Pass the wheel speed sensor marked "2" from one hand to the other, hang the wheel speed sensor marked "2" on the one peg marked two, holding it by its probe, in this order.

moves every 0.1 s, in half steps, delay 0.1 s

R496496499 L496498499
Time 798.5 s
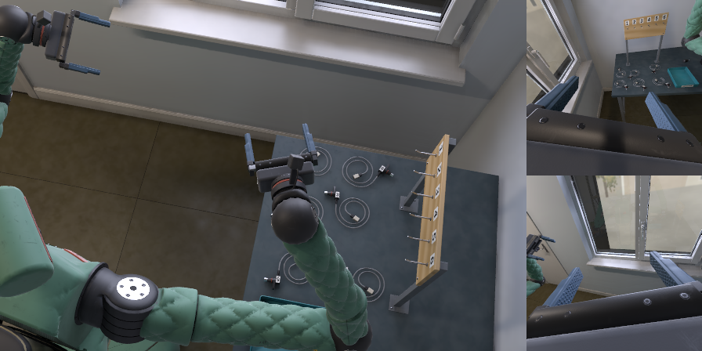C566 R516773394486521597598492516110e565873304 L414805466594532494481536409110e304897487

hold
R496498501
R494502506499500499500
R493504513496500496500
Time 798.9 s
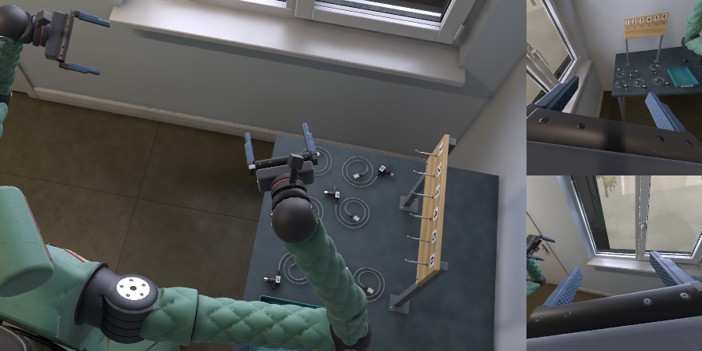C566 R516774395486521597598492516110e565873304 L413805466594532494481536409110e304897486

R493506519496500496500
R492508523494500494500
R492514528493500493500e501486484
R492516531493500493500e501484479
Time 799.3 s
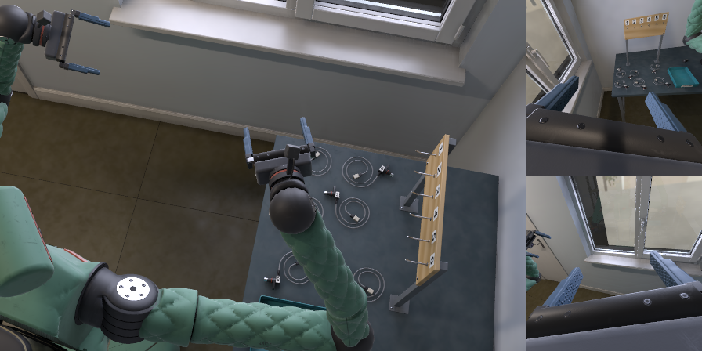C566 R516776399487525596598489516110e565870302 L413805466594532494481536409110e304897486

R495524537491498492500e500482480
R498528540491500492500e498478479
R501534540490500493500e497474475
R503542540489500492500e495470470
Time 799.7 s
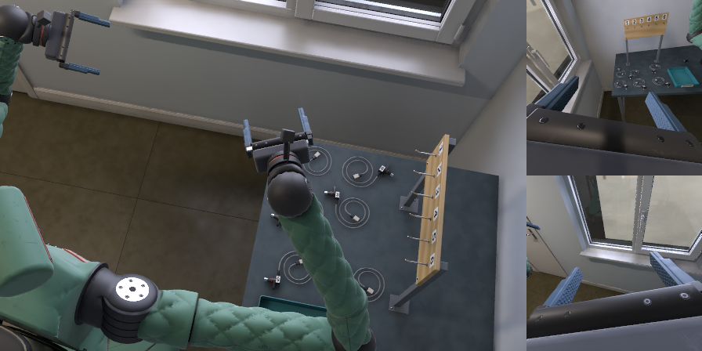C566 R516781408488532594597485517110e565865296 L413805466594532494481536409110e304897487

R508548541487502490500e497470466
R515556539486502492500e495468465
R523562536486502492500e495470459
R529572533484502493500e489474454
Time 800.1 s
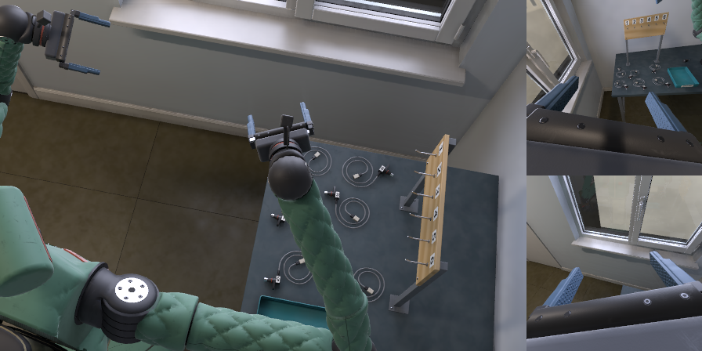C566 R520795418492544590596480519110e563856285 L413805466594532494481536409110e304897486

R536576526486504495500
R544584520486506495500e486478454
R550590512486506495500e485478455
R557596505484506496500e485480452
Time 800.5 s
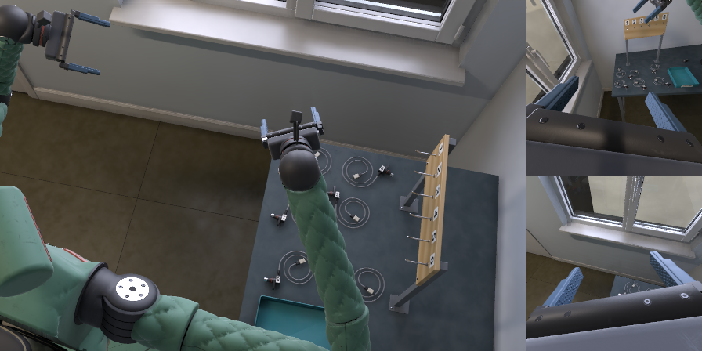C566 R529813423496553585596479518110e559848272 L413805466594532493481536409110e304897487

R562602496484508499500e484486454
R565604485484508499500e482490452
R567612473486508500500e478492448
R569614463486510500500e475490445
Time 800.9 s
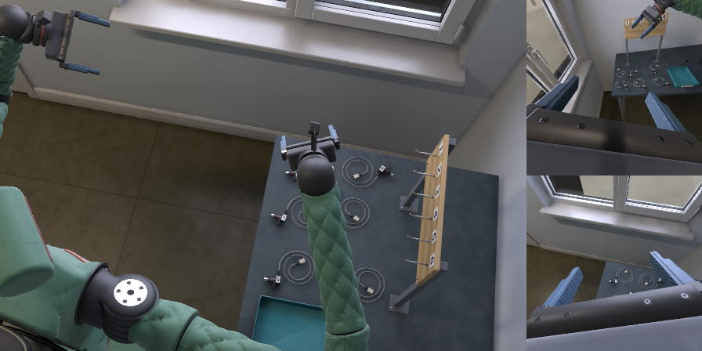C566 R543836421501562578597480515110e554844259 L413805466594532494481536409110e304897486

R571616452487510502500e472494448
R567614445486510503500e474500450
R567616437487512504500e471502447
R561616431489512506500e469500448
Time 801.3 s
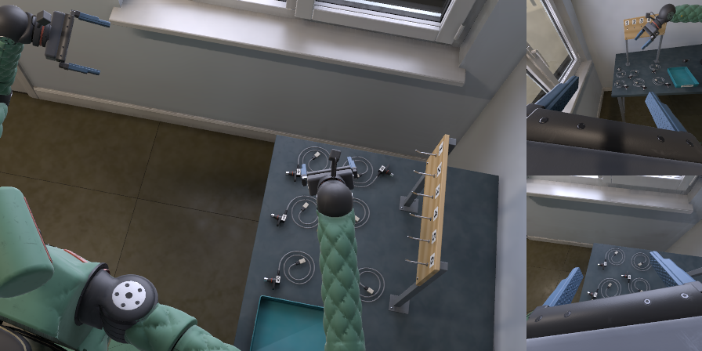C566 R558861410505569572598484509110e546843245 L413805466594532493481536409110e304897486

R554614424490512504500e467498448
R548612419492512506500e467506451
R541606417492510506500e468508455
R534600419493510507500e470508459
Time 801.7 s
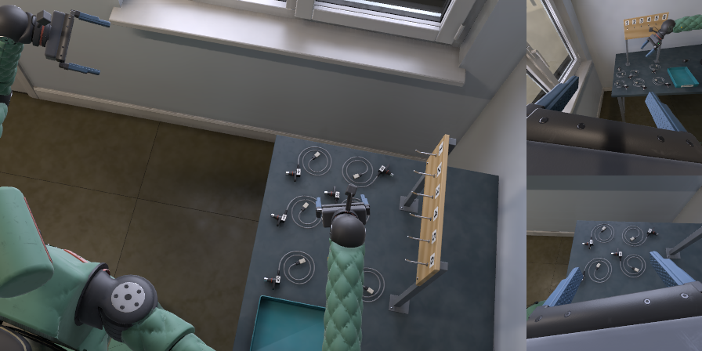C566 R569885393507573568599489502110e537843232 L413805466594532494481536409110e304897486

R527600418493510507500e468508458
R521594418494510506500e468510461
R514586422494510506500e471512467
R510580426496510507500e473514468
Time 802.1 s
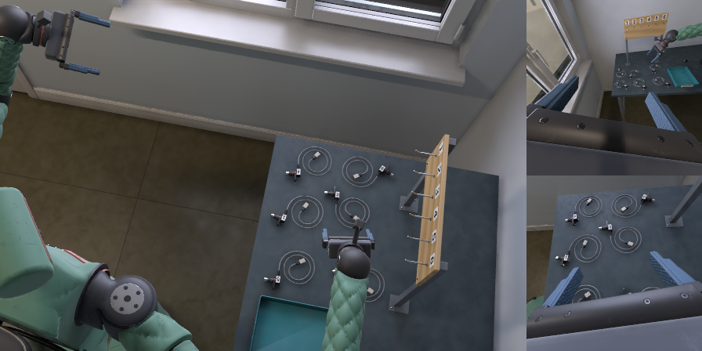C566 R574907376508576564600494495110e529845222 L413805466594532493481536409110e304897487

R505570435497508506500e477514475
R502562441496506504500e480512478
R498554448496506504500e486508486
R496546455497506506500e488506489
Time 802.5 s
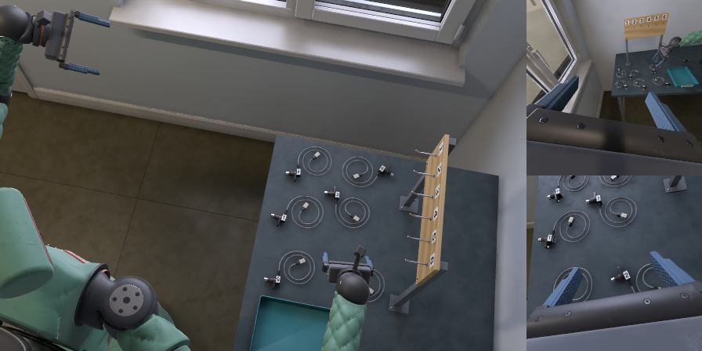C566 R575921364508578562599498490110e523848216 L413805466594532493481536409110e304897486

R494538463499504504500e491506492
R494528472499504501500e493512493
R495516479499502501500e497506497
R497508489e504504504
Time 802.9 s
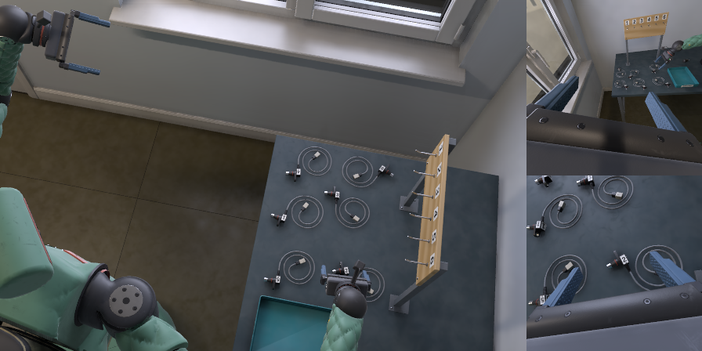C566 R574928357508579561599500487110e520849213 L413805466594532493481536409110e304897487

R499500496500500500500
hold
hold
hold
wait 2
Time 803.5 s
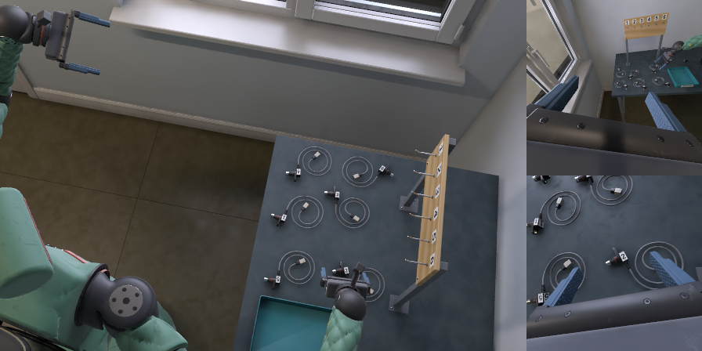C566 R574928357508579561599500487110e519849213 L413805466594532493481536409110e304897486

R496494499
R496492499
R496494499
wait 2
R497506503500500500460
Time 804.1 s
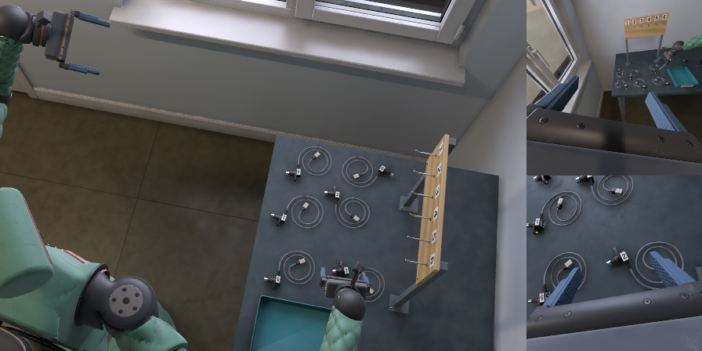C566 R574928357508579561599500487110e519849213 L413805466594532494481536409110e304897486

R499520507
R499538516
R499550518500498500500
R499550518e536512535
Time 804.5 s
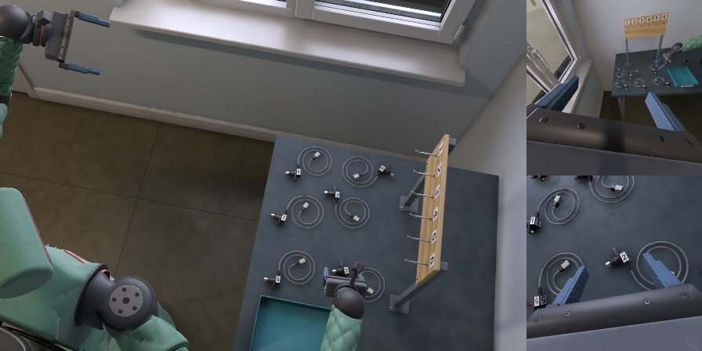C566 R574934359508579561599500487070e524849217 L413805466594532494481536409110e304897486

R499544518e533514532
R497532514
R495524511
R493510507
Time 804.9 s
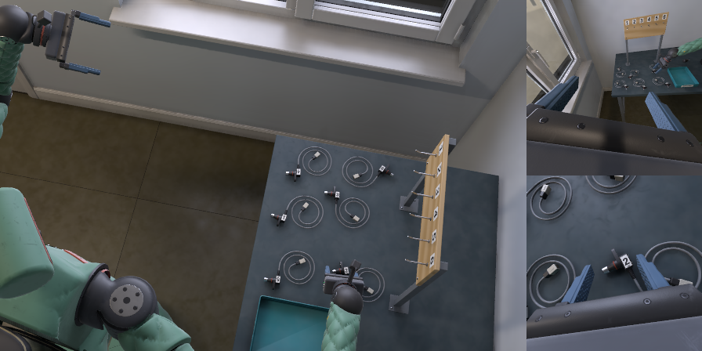C566 R574943363507579561599501488070e528850220 L414805466594532493481536409110e304897487

R487504502
R483500497501502499500
R483498495501506499500
R484496496500518500500
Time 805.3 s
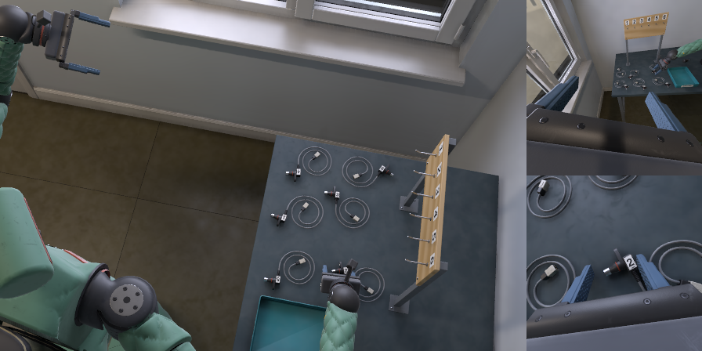C566 R572945364508579561599500487070e528849221 L413805466594532494481536409110e304897486

R484496499499530501500e503504503
R486496503500536500500e501524501
R489496506500538500500e501540499
R492496506500540500500
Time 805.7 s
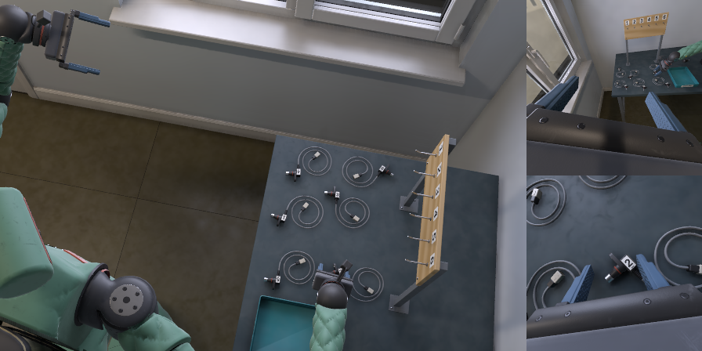C566 R569945364520579558594500467070e527853220 L413805466594532493481536409110e304897486

R492496509501540499500
R494496509501540499500
R494496509500540500500
R494496509500540500500
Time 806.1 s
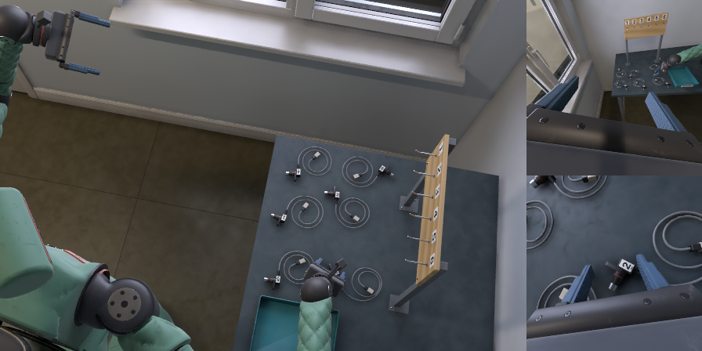C566 R568945366536579550581500441070e528862221 L413805466594532493481536409110e304897486

R494496509500540500500
R493496510500540500500e533530543
R495496511499540499500
R495496511499536499500
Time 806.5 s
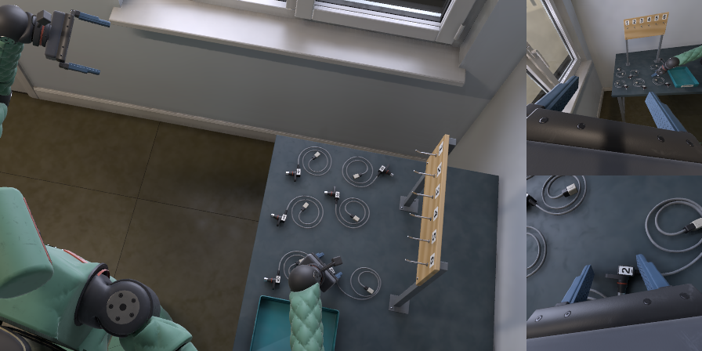C566 R567945368548579539563500422070e531867225 L413805466594532494481536409110e304897486

R492498514500530500500
R486496523500518500500
R484496529
R483496526500502500500
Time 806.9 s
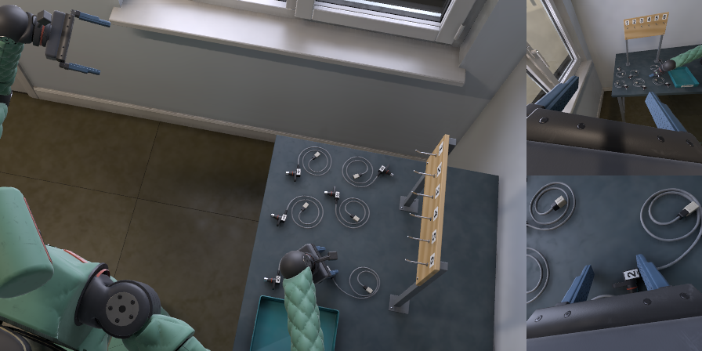C566 R566945372555579528545500411070e540868236 L414805466594532494481536409110e304897486

R488496519
hold
hold
hold
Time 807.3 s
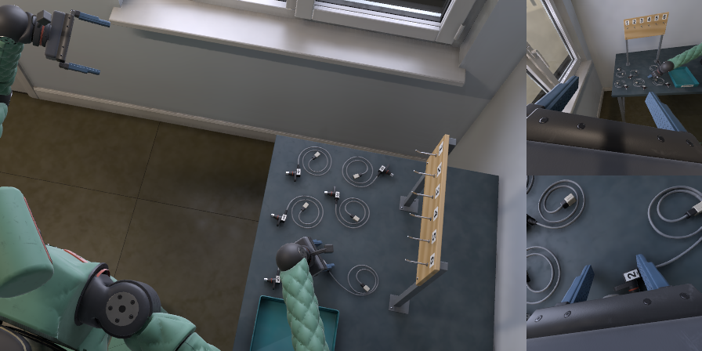C566 R564945376555579527544500410070e542867239 L413805466594532494481536409110e304897486

hold
R499494499
R501492496500504500500
R501484493500510500500
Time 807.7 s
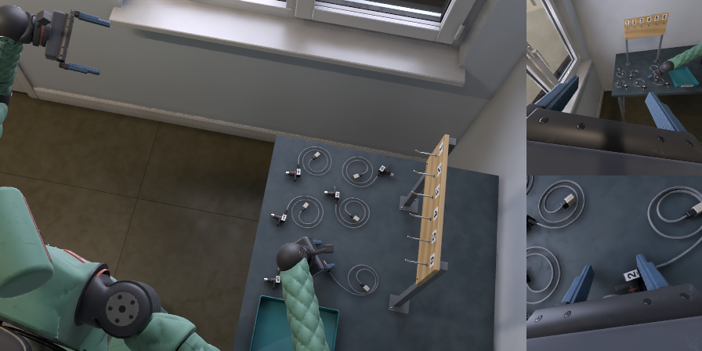C566 R564944375556579527543500410070e542867239 L413805466594532494481536409110e304897486

R498476487500516500500
R487480482500526500500
R480488478500534500500
R476498479499534499500e529482542
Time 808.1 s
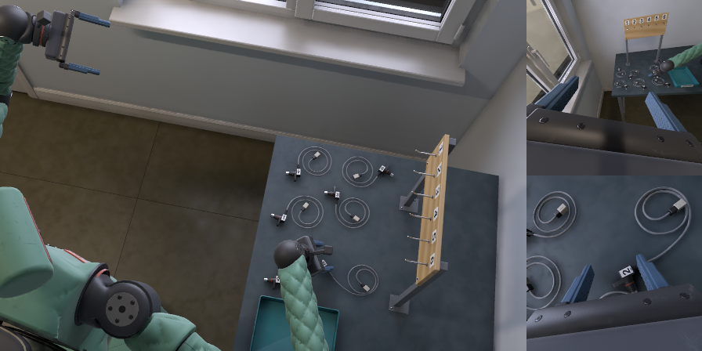C566 R563941372559579517527500404070e544867241 L413805466594532494481536409110e304897486

R476506482499532499500e532478548
R480512489500524500500e528484546
R487514496500516500500e525484541
R493510502e520486536
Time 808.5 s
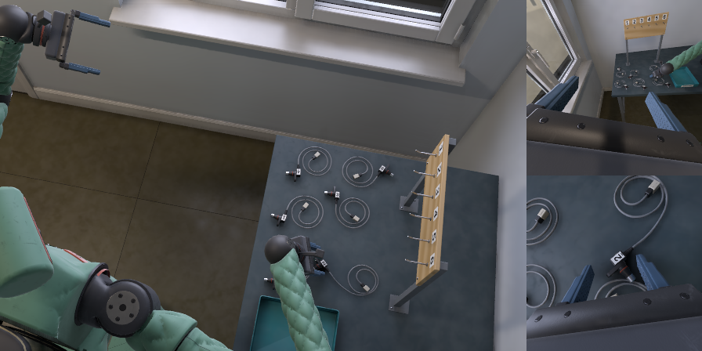C566 R559944370561579506509500400070e548864248 L414805466594532493481536409110e304897487

R494504509e519488535
R496502516
R498498523
R500496528
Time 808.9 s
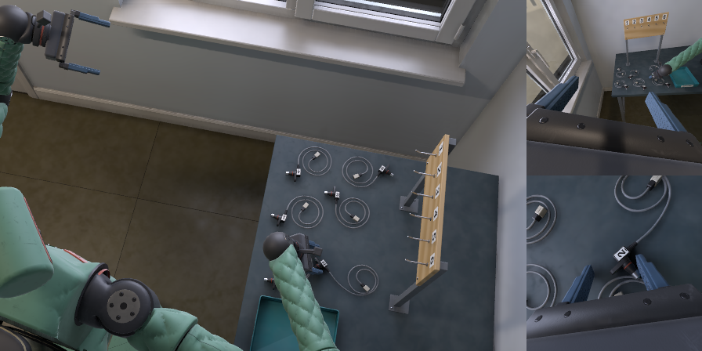C566 R558945373562579505508500400070e551862253 L413805466594532494481536409110e304897487

R501496531
R499496530
R498496528
R496496527
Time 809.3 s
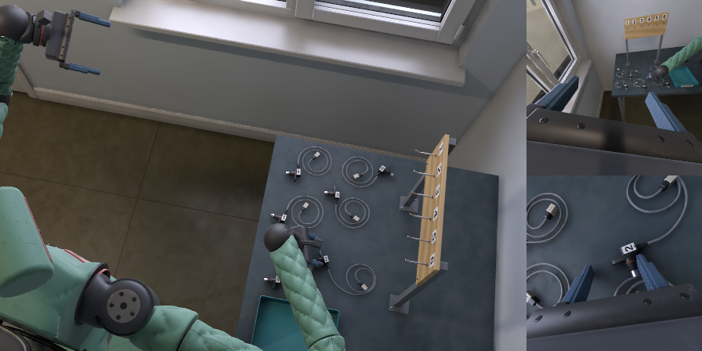C566 R559945379562579505508500400070e555861260 L414805466594532493481536409110e304897487

R493496530
R491496530
R489496528
R489496526
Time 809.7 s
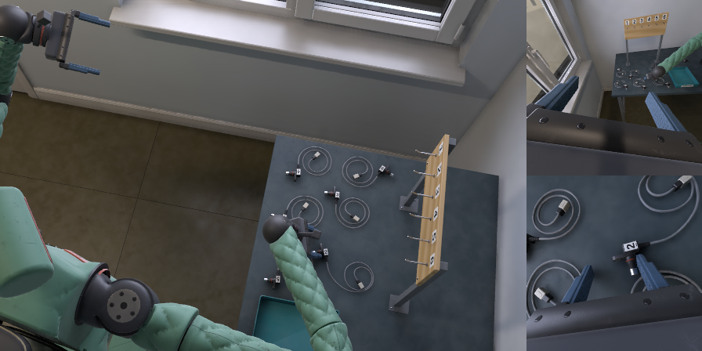C566 R558945386562579505508500400070e558860268 L413805466594532494481536409110e304897487

R489496526
R492498520
R495498514
R496496507
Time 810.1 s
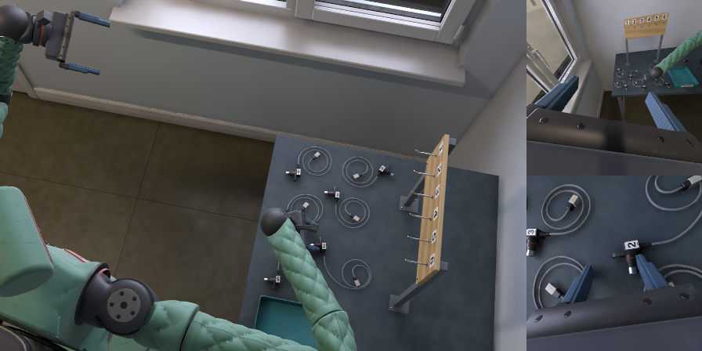C566 R556945390562579505508500400070e560860274 L413805466594532493481536409110e304897487

hold
hold
hold
hold
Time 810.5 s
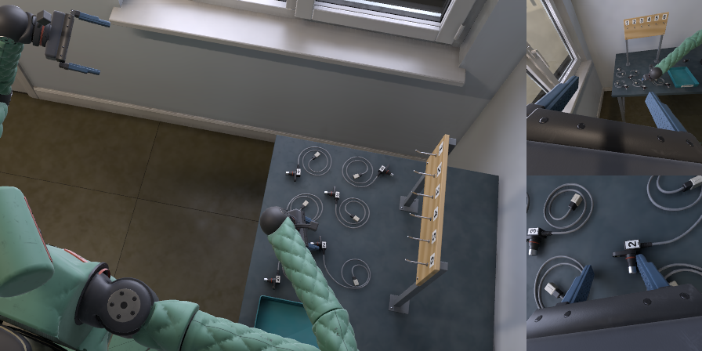C566 R556945391562579505508500400070e560860275 L413805466594532494481536409110e304897487

R497494497 L503504491
R497490494 L512514481499498501494
R493474493 L532534464496496507500
R490456490500502500500 L547550448493496510490
R487434487501502501500 L558564434492494511500
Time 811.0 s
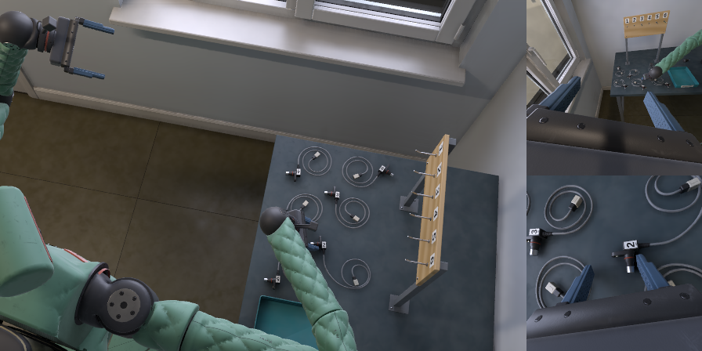C566 R555942390562579505508500400070e559860272 L419811461593535494482534408097e307898487

R484416482504502504500 L565572427492494511494e552524495
R488400469509504506500 L565572427492494511500e559524493
R494390458514506505500e468518421 L567572428492494511494e564520492
R499384449516506507500e459528413 L565572427493492513500e565518493
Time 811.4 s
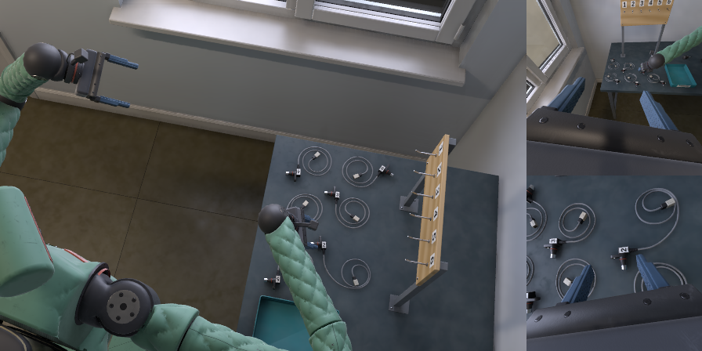C566 R553927386559580507506503400070e556860263 L431824448591542496483527405091e315901486

R501382448516506507500e456534419 L567574425492492514494
R502382446516506507500 L568574427490492513500
R502384449517506508500 L565572432492492511494
R502384449516508510500e467534451 L564572431492492511500
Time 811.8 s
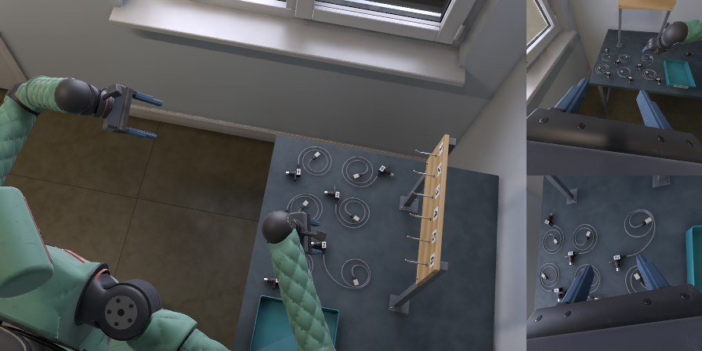C566 R554902375556582514502516401070e546867244 L446840433586550498486520403079e329904484

R501380448517508508500e471538464 L565574427493492513493
R501380450517508508500e480532478 L568574427493492513500
R498380453516508510500e491522492 L567570428493492513494
R494374458517508511500e499504499 L567572425492490511500
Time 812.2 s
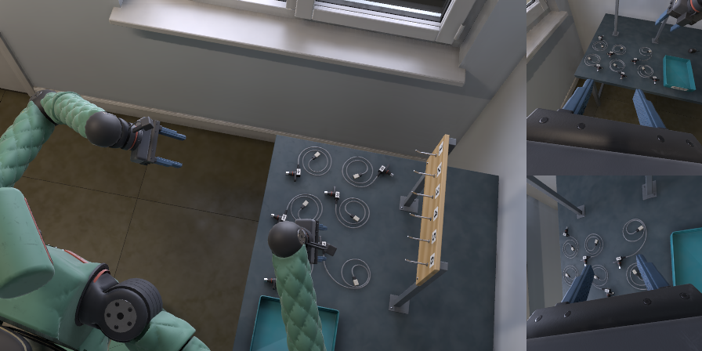C566 R554875363551583522494529404070e538876235 L463858416581559501491513401060e351909478

R494376461517508514500e498472490 L565572430492490511494
R492378462517508514500e494446480 L564570428495490511500
R491376461517510514500e490430476 L564572428495490511494
R489374462519510512500e485426472 L567572425493490513500
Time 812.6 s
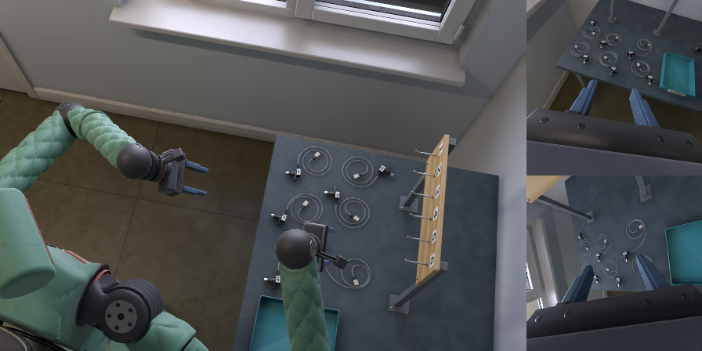C566 R553850355544585530485540410070e536867231 L477874401575566503498508400048e368914469

R491374466520508514500e491440483 L565570430493490513494
R488374472520510517500 L567570431493492510500
R484372476520510519500 L570574437494492509497e563512458
R481372485520510519500 L578572456496494504500e548504468
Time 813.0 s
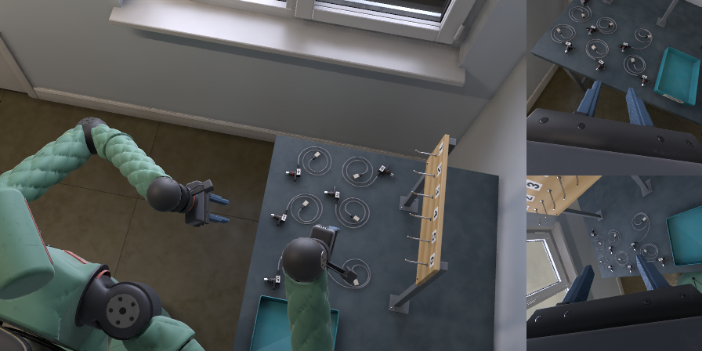C566 R551824348537584540474550417070e539859233 L492890386569572505504502400039e383918459

R479376488517510520500 L582570476494498500500
R479398490514508517500 L568556493
R481420493513506513500 L554542499499502496500
R484434496510506510500e518480534 L547532503500502494500
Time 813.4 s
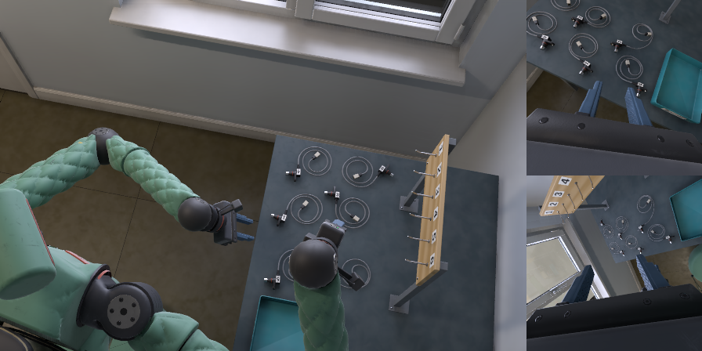C566 R548801345529583548462556426070e548854246 L508905381568573504506500400039e388921454

R484436496509506511500e510472521 L545532505499502496497
R487444499509504511500e503472508 L540528505499502496500
R486452500507504510500e499472501 L534524502499502496500
R486458503506504508500e499474501 L530520501499502496500
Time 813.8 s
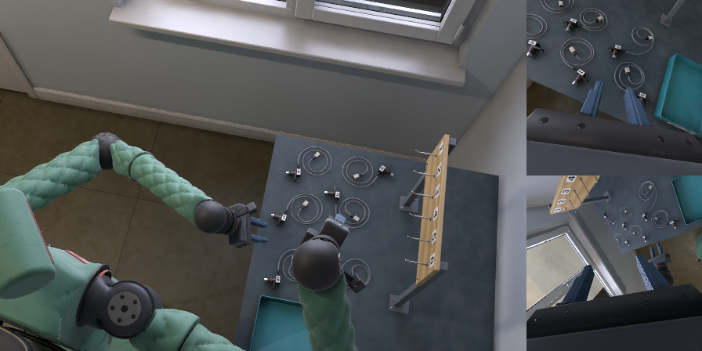C566 R545789344524582552455557431070e550848252 L518912382570571502505499400036e389924451

R485458505507504507500e497474500 L528520502
R485458505507504507500e497476500 L527520501500500497500
R486456503506504508500e499476501 L530518501499500496500
R486458503506502508500e493472493 L527518501499502496497
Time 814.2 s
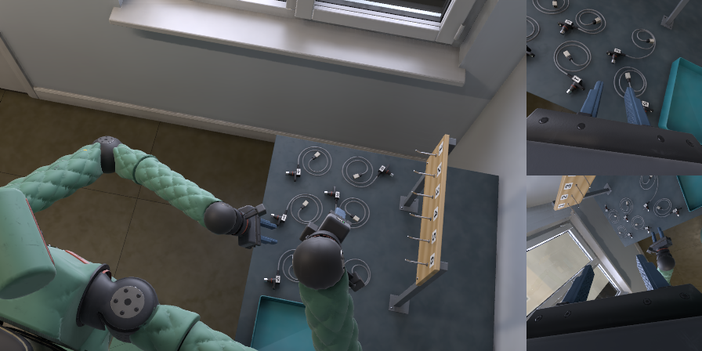C566 R543781345521581555450557435070e552843255 L525917382571570501504498400036e390926449

R485458505506502508500e484466476 L525520502
R482458505506504508500e475460462 L524520501
R482458505506504508500e474460464 L525518500500500497500
R485462505509504508500e475466471 L525518500
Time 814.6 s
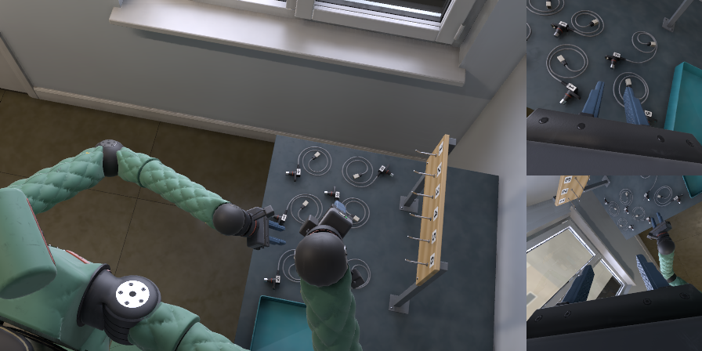C566 R541774346517580558445556439070e545831246 L531921383572569500503497400033e392927446

R489462506509504508500e474466472 L528518502497502497500
R489464506506502508500e480470481 L527516504
R485458507507502510500e478466482 L533524504500500497500
R479446510510504513500e463450470 L555540503500502494500
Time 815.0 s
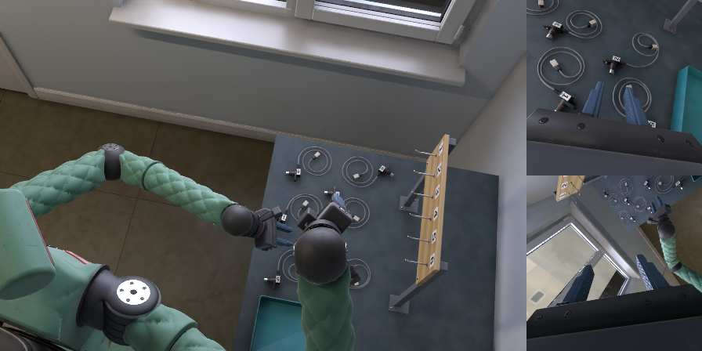C566 R538766348514578561440555442070e538821239 L537926383573568499502496400033e394928444

R479444507510506513500e463448475 L564548503498502493500
R484460502 L548536502
R492484500503500503500 L524518501
R497496500501500501500 L510506501
